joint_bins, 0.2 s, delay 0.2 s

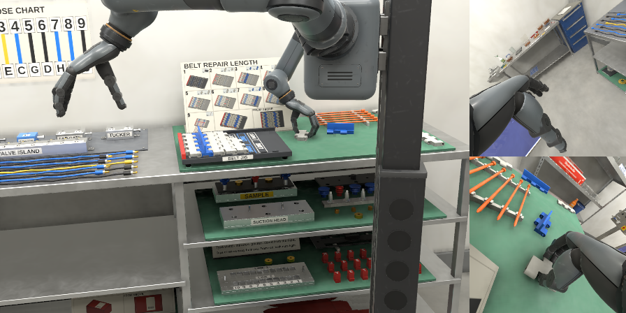R joints 26 102 -88 84 -73 67 -14, 176 -580 26, 0 -1 -100, -100 6 0, 32, tips 16 23 123, 26 72 124, 6 72 124, -14 67 121. L joints 64 107 -61 105 -98 61 -135, 542 404 351, 0 0 -100, -92 -39 0, 96, tips 17 13 122, 29 -106 123, 6 -107 125, -18 -107 121. Torso joints 768. Base. Camera 38 1457 598, 19 -93 -31, -98 -18 -3

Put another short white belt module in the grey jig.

131 144 132 142 129 135 128 47 128 128 128 128 128 128 128 128 128 128 128 128 128 128 128 128 128 128 128 255 128 128 128 128 128 128 128 128 128 128 128 128 128 128 128 128
